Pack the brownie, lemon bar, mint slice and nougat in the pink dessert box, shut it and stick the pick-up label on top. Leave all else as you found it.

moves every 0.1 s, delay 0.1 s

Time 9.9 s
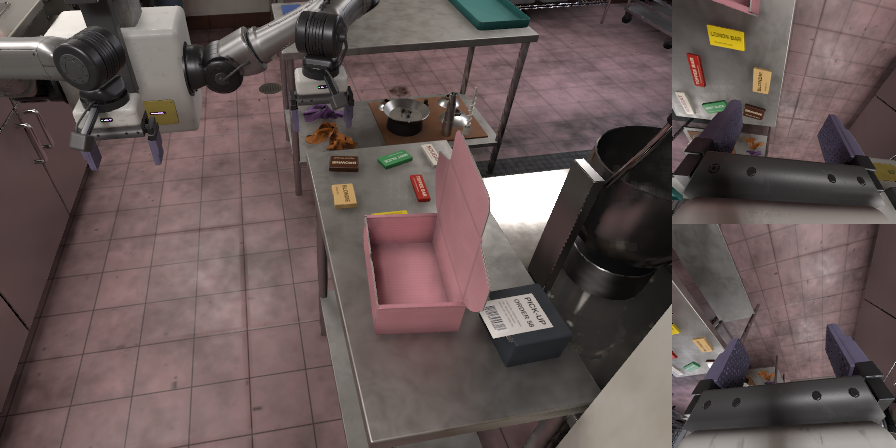C543 R408621417500600500401500486094e332588443 L491629458500600500401500486094e508590538

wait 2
L501500501
L503499502500499500500
L504499503
L506499505499498500500e501502507
L507499506499497500500e501503509
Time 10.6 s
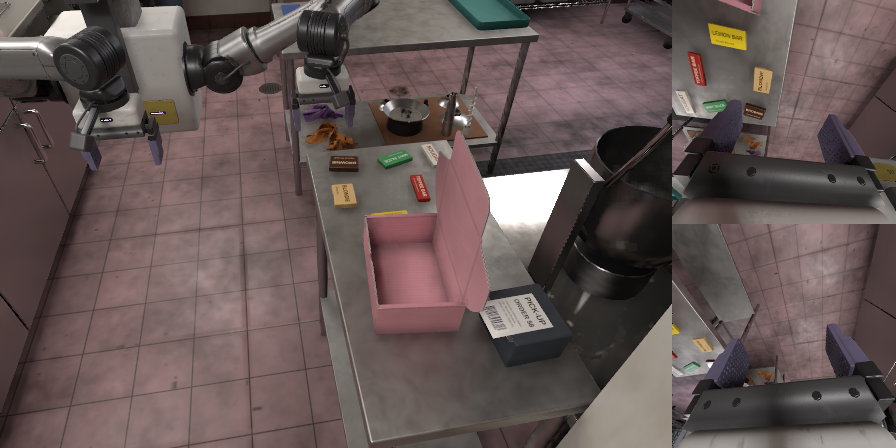C543 R408621417500600500401500486094e332588443 L492628459500600500401500485094e509591539

L508499508499497501500e502504510
L510499509499497501500e502505511
L511499510498496501500e502506513
L512500511498495501500e502507513
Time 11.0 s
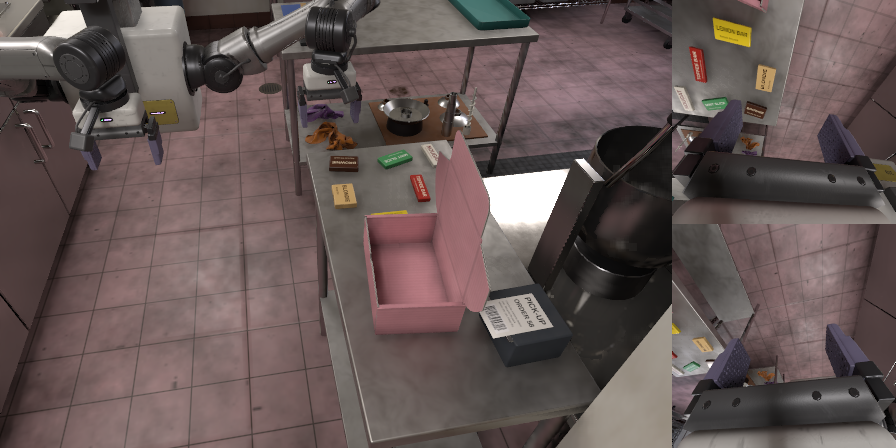C543 R408621417500600500401500486094e332588443 L496628462499600498402498480094e509593544

L512500512499495501500e503509514
L512501512499496501500e503510514
L512502512499495502500e504512514
L512503513498495502500e504513515
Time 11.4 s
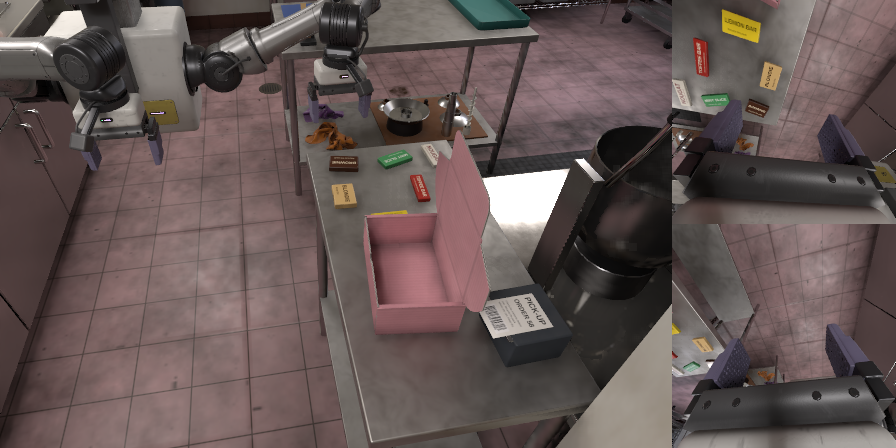C543 R408621417500600500401500486094e332588443 L501628467497600496404496474094e511597550

L512504513498495503500e504515515
L512506513498496503500
L511507512499496503500
L510507511499496503500
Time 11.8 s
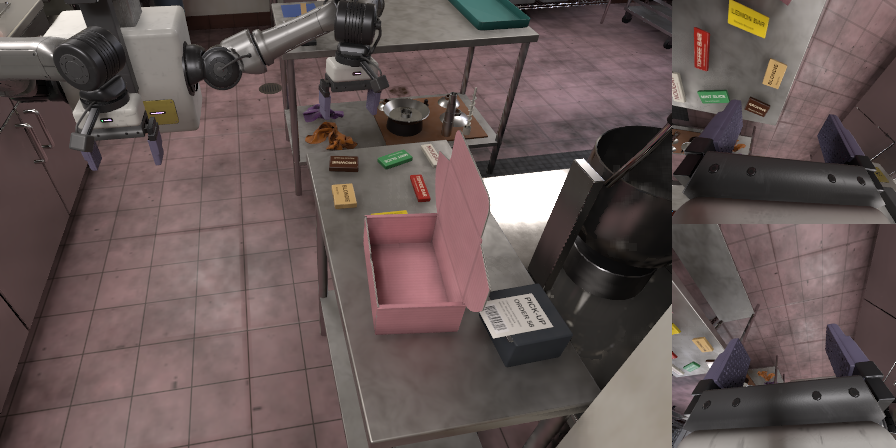C543 R408621417500600500401500486094e332588443 L506630472493599492406491467094e513604556

L508508509498496503500e504519509
L507509507498497504500e505523507
L505510506499498504500e505522504
L504510504499498504500e505522502
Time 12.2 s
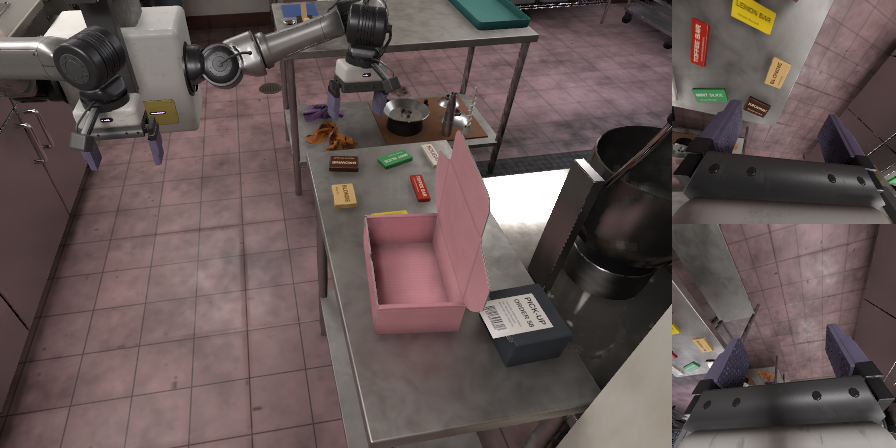C543 R408621417500600500401500486094e332588443 L510634476488599490408485463094e515613559

L502510502499499504500e505522500
L501510499499500503500e505522497
L499509497499500503500e505522494
L497509495499500503500e505521492
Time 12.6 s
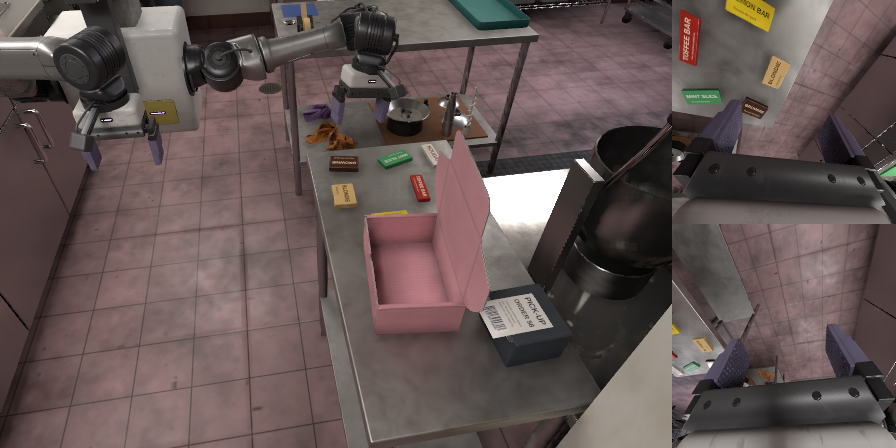C543 R408621417500600500401500486094e332588443 L510638476484598488410480462094e517622558

L496507494499501502500e504517492
L495506492499502501500e504515489
L494505491500503501500e504513486
L493502489500503501500e505512484
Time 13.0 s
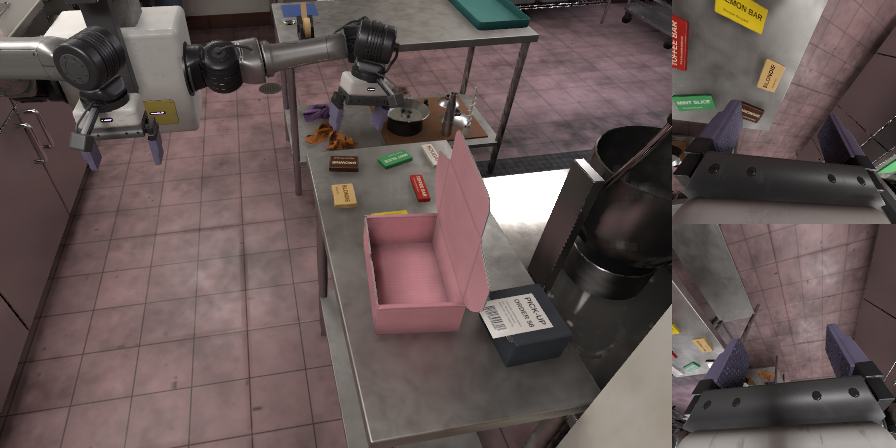C543 R408621417500600500401500486094e332588443 L509640473480597487410477464094e518628554

L492501488500503500500e504509484
L490500487500504500500e503507484
L489500488501505500500e502505482
L488499488501505499500e502503481
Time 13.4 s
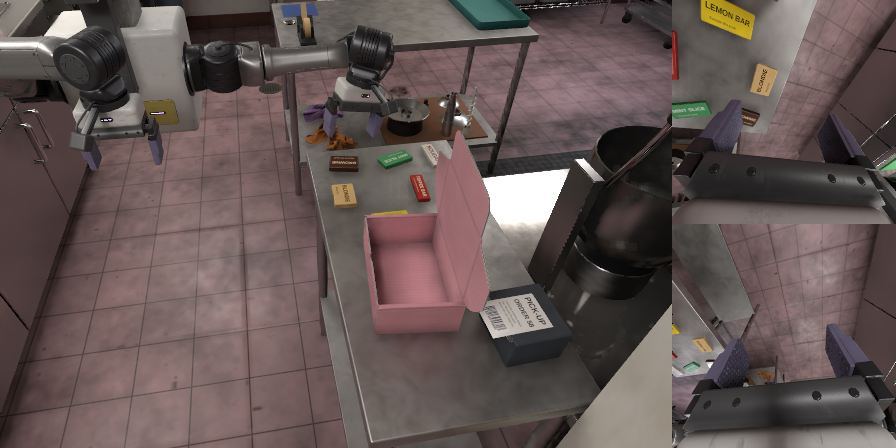C543 R408621417500600500401500486094e332588443 L505641469479597488408477469094e519631547

L488497488501505498500e501501480
Re499499500 L487496488502505498500e501497481
L488495489502505498500e499495483
L488493490502505497500e499493482
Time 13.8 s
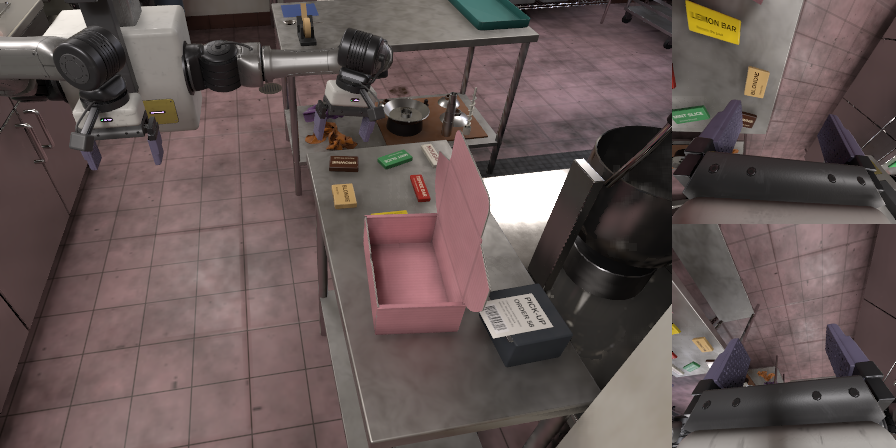C543 R408621416500600500401500486094e332588443 L500640464481598492406479475094e520631540

L488491490502505496500e499491483
L490492492502504496500e498488486
L492492493502503496500e499489489
L493491495501503496500e498488488
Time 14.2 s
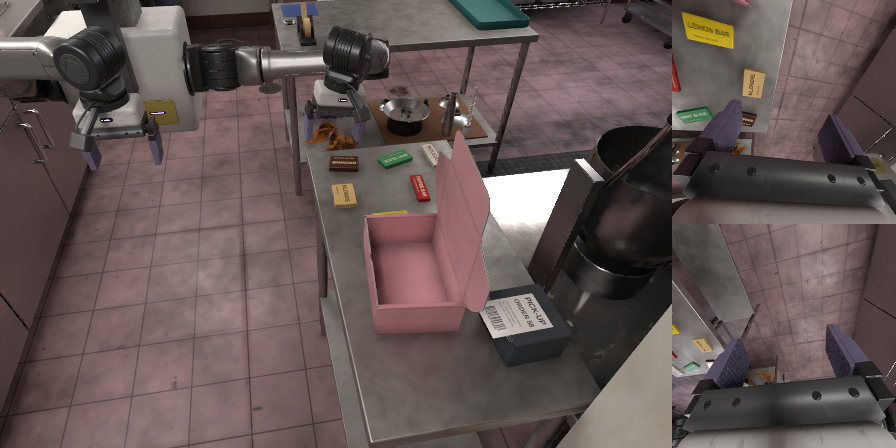C543 R408621416500600500401500486094e332588443 L495637460486599496403485481094e519627533

L493491495501503495500e498488489
L494491497501502495500e498488492
L496492498502502496500e498489493
L497492498501501496500e498490495
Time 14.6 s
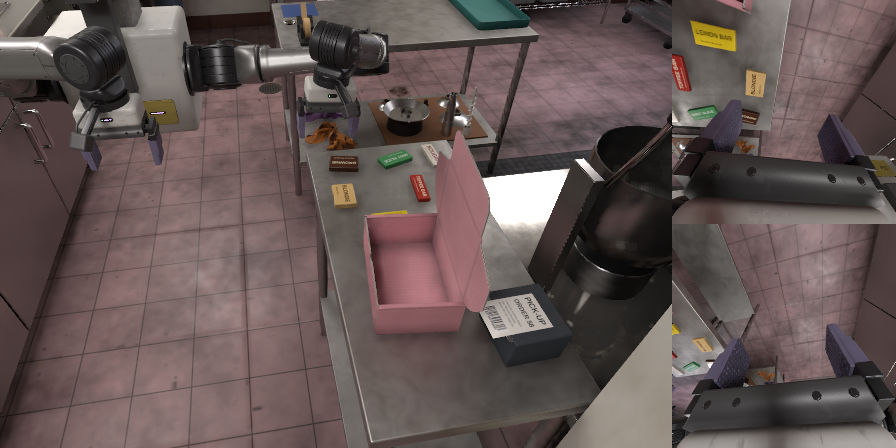C543 R408621417500600500401500486094e332588443 L493633459492600498402492484094e518622530

L497493498501501496500e498490495
L497493499501501497500e498490497
L498494499501501498500
L499495500500500498500
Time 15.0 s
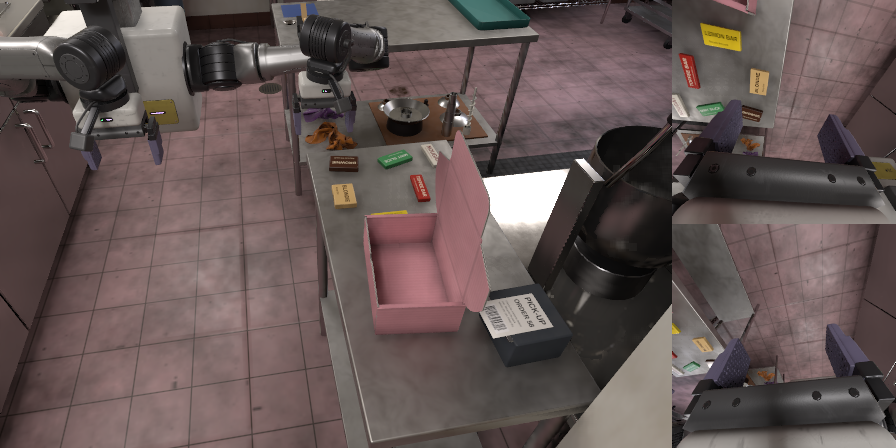C543 R408621417500600500401500486094e332588443 L492630458497600499401497485094e518618528

L499496500500500498500
hold
L499499500501500499500
L500499500
